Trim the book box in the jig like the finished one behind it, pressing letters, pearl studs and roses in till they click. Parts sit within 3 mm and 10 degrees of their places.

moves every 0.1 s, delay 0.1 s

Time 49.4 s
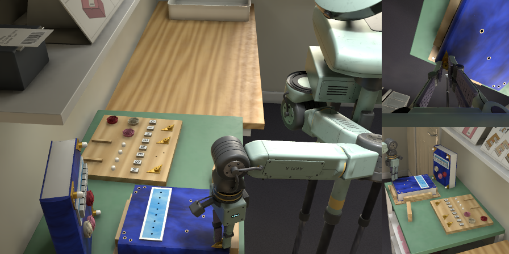C535 R516692406500600500466500594012e601649428

hold
hold
R500501500500500500512
hold
hold
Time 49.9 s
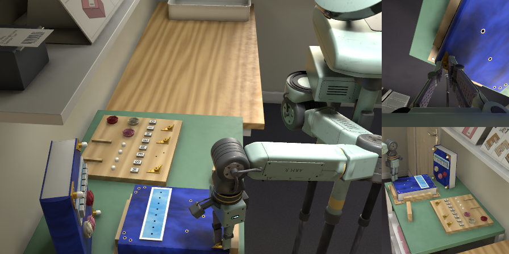C535 R516693406500600500466500594016e602649427

hold
hold
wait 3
R500489501
R499479505500500500506
R494477522
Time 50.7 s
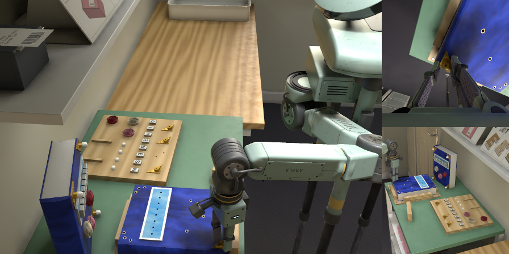C535 R516690406500600500466500594024e601647428

R488481541
R484488555
R482494561
R481499564
R482500563500499500500
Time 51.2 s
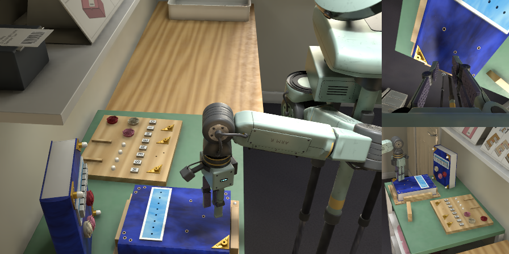C535 R509683430500600499466500594030e596641429

R482500564
R481500565e468497499
R481500563e461505497
R481501565502499500500
R481500564501499500500e455495506
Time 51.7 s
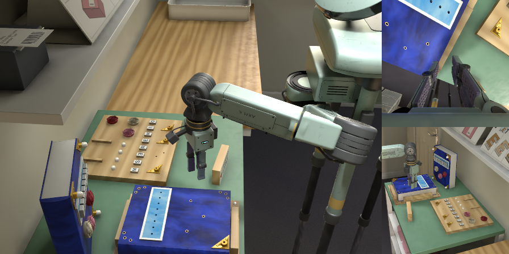C535 R499683464500600499465501594030e579638430

R482500564e450500507
R482500563e450498511
R482501562e450494517
R481500563501499500500e445501520
R481500564e444501525
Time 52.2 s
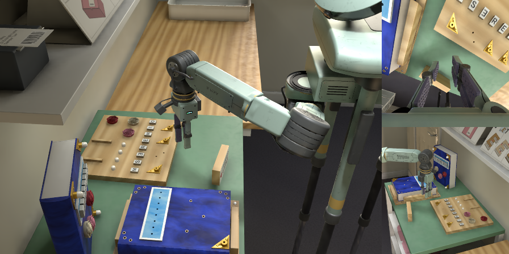C535 R489683501500600499464501593030e551636438

R481501564e446500530
R482501563e446505534
R482507562e449506537
R482516558501499501500e457504538
R486526545
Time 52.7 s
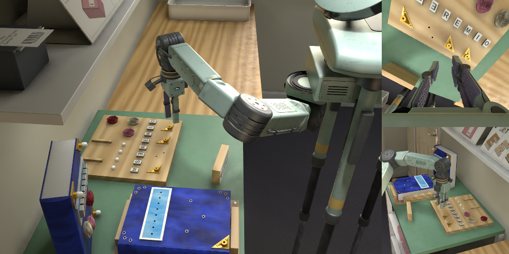C535 R480685531501600499463501593030e524637457

R491533531
R495530515
R497523506
R499514501
R500508500
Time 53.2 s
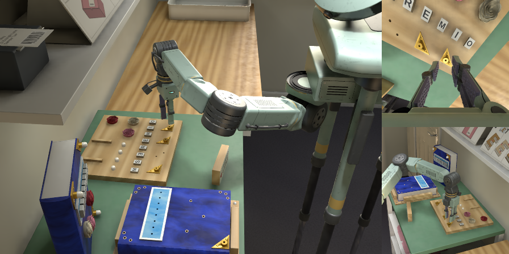C535 R477699543500600500463500593030e517642462

R500504499
hold
hold
R500500500
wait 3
R500505500
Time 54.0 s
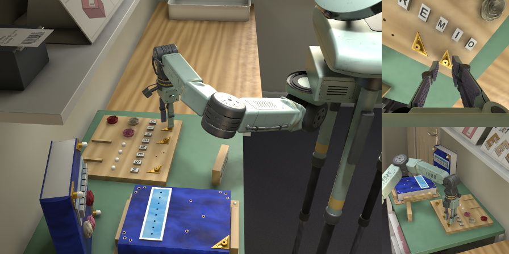C535 R477701543500600500463500593030e517642462

R500510500
R500511500
R500509500
R500506500
R500503500
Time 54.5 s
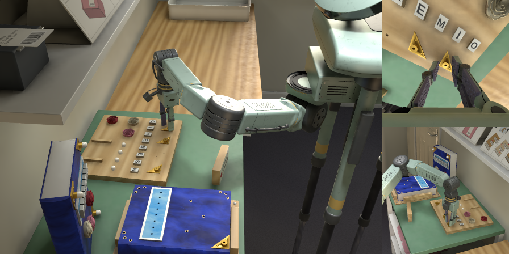C535 R477705543500600500463500593030e516644462

hold
R501500500500500500470
hold
R500500500
hold
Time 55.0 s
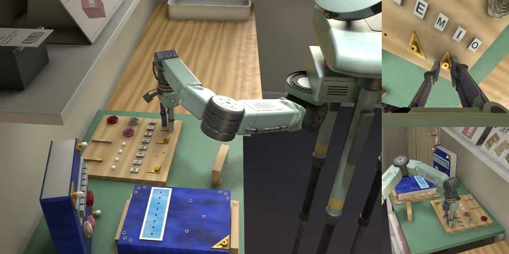C535 R477705543500600500463500593013e516644461

hold
hold
hold
hold
hold
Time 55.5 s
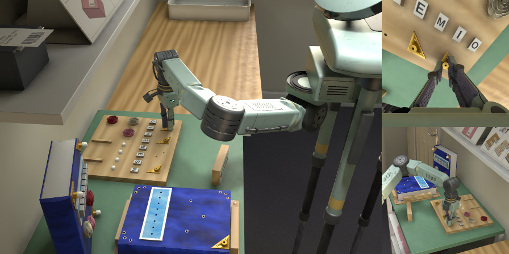C535 R477705543500600500463500593012e516644462

hold
R499490501
R500477500500499500500
R502461496500494501500
R505452489500489500500e510487495
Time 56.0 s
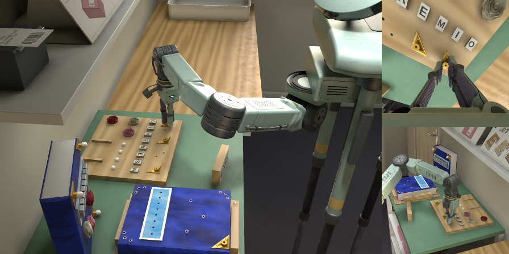C535 R478694542499600500457500590012e518640462

R511455476500484500500e515496484
R517465461500479499500e527494474
R523478451499476499500e540492466
R526489445499474499500
R526497445500473499500
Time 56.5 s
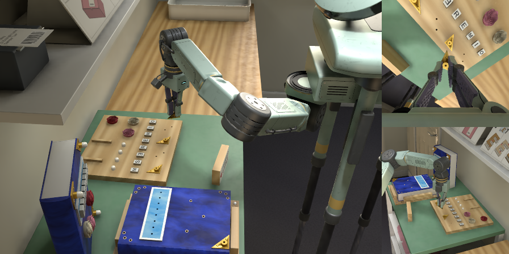C535 R487680522499600500429499570012e534636448

R526500443500471499500
R527501443500471499500
R527501442499471499500
R526500443499471499500e558505479
R526501444500471499500
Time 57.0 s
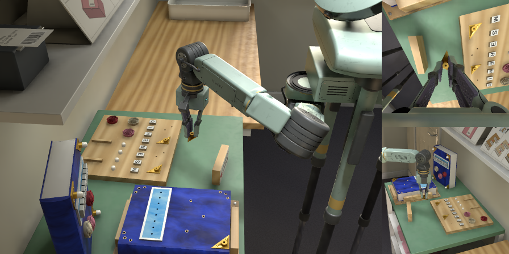C535 R500680493500600500403500525012e565637433

R527501443500471500500
R527501443499472500500
R527501443499474499500e558498501
R525503445500476499500
R523507450500480500500
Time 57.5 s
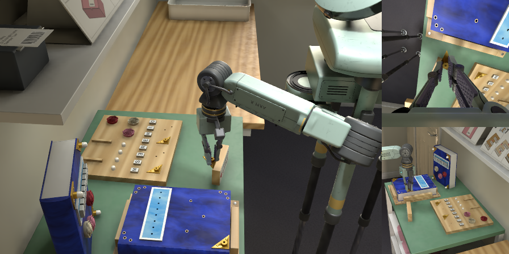C535 R514681463500600501403500476012e596639430

R519512458499484500500
R513515471499489499500
R507515484499494499500
R503511493
R501507498
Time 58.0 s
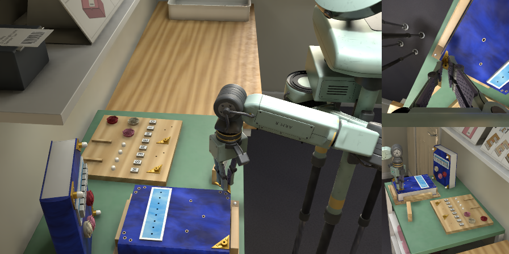C535 R520688449500600500409500459012e606643431

R500503500
hold
R500501500
hold
hold
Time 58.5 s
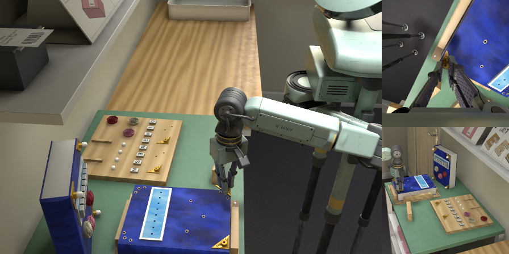C535 R520688449500600500409500459012e607644430

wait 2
R500501500500501500500
R500503500500504500500
R500504500500505500500
R500505500
R500505500
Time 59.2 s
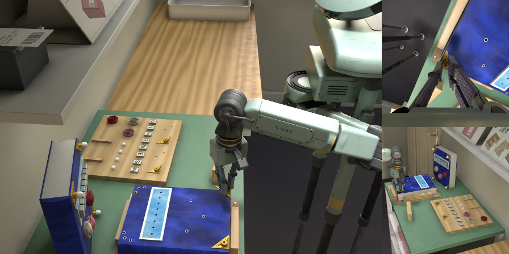C535 R520690449500600500407500464012e607645430

R500506500
R500505500
R500505500
R500504500
hold
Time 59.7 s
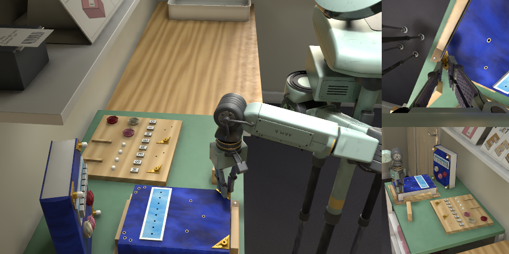C535 R520692449500600500407500464012e607646430

R500500500
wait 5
R500500501500501500512
hold
hold
hold
hold
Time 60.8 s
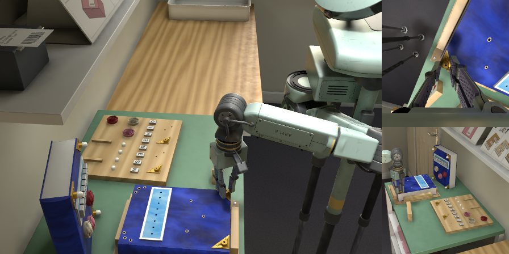C535 R520692449500600500406500465024e607646430

hold
R499490501
R497480504500500500506
R488477520500501500500
R478482537500502500500
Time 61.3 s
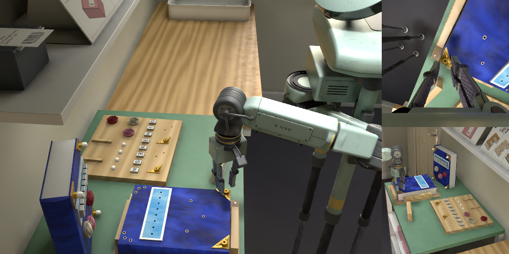C535 R518686453500600500406500465030e603642430

R470490549500504500500
R466496554500505500500e444497495
R465499558501505500500e436501498
R465500557501505501500e437497505
R465499558500506501500e434500509
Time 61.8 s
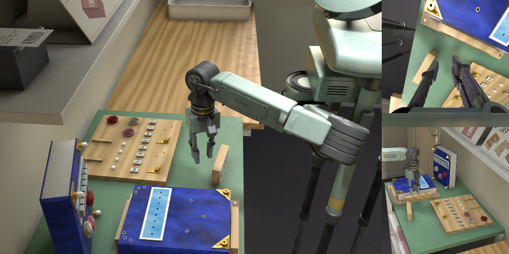C535 R501683481500600500404500473030e574637431

R465500558500506501500e432502515
R465502557501505500500e436497522
R464502557501505500500e441491529
R465507556501505501500e445494532
R468515552500505501500e451500532
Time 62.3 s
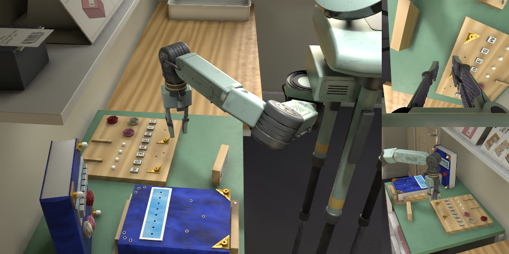C535 R481685514501600500401501484030e540635444

R475526540500504501500
R482533528501503501500
R490531514501502501500
R495524505
R499514500
